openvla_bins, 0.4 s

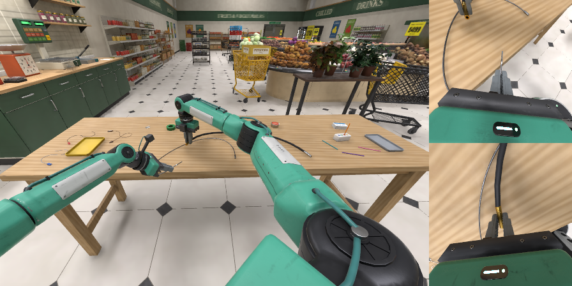R -135 -10 879, 0 84 55, 90 23 -36, 11. L -191 109 712, 57 31 76, 64 41 -65, 3. Camera 527, 0 -84 -54

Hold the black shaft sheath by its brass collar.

89 146 101 128 114 118 1 100 127 135 123 77 101 0
